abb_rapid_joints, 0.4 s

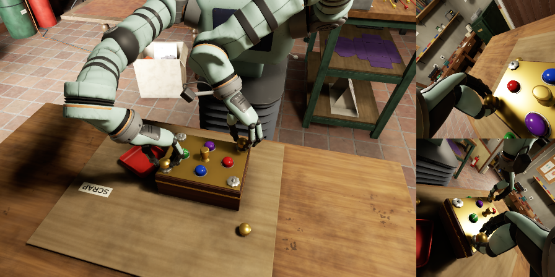R joints 93 29 -50 38 147 -118 -41, 606 -78 116, 1 0 -100, -37 93 0, 18, tips 13 25 104, 20 55 105, 6 55 105. L joints 136 28 -120 92 139 -100 174, 506 72 116, 1 0 -100, -37 -93 0, 18, tips 11 -24 104, 20 -54 105, 5 -55 105. Torso joints 210. Base. Camera 947 119 558, -68 -20 -70, -26 97 -2
T_ROB_R: MoveAbsJ [92.8,28.6,-50.1,38.3,147.2,-118.0,-41.1], vmax, fine, tool0;
T_ROB_R: g_MoveTo 17.6;
T_ROB_R: Set_thumb [13.2,24.9,103.9];
T_ROB_R: Set_index [20.0,55.0,104.5];
T_ROB_R: Set_middle [5.5,55.1,105.2];
T_ROB_L: MoveAbsJ [135.9,28.1,-120.1,92.4,139.0,-100.0,173.5], vmax, fine, tool0;
T_ROB_L: g_MoveTo 17.6;
T_ROB_L: Set_thumb [10.5,-24.5,103.9];
T_ROB_L: Set_index [19.9,-54.2,105.2];
T_ROB_L: Set_middle [5.4,-55.2,104.6];
Set_torso [210.2];
Set_base [0.0,0.0,0.0];

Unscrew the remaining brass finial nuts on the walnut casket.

T_ROB_R: MoveAbsJ [89.0,32.1,-47.5,48.2,139.6,-109.6,-32.6], vmax, fine, tool0;
T_ROB_R: g_MoveTo 19.7;
T_ROB_R: Set_thumb [13.2,23.8,103.9];
T_ROB_R: Set_index [20.0,56.0,104.6];
T_ROB_R: Set_middle [5.6,56.2,105.2];
T_ROB_L: MoveAbsJ [134.7,31.6,-117.4,97.1,130.5,-97.3,167.3], vmax, fine, tool0;
T_ROB_L: g_MoveTo 19.3;
T_ROB_L: Set_thumb [10.4,-23.0,103.9];
T_ROB_L: Set_index [20.0,-55.4,105.2];
T_ROB_L: Set_middle [5.4,-56.2,104.7];
Set_torso [211.0];
Set_base [0.2,0.0,0.0];
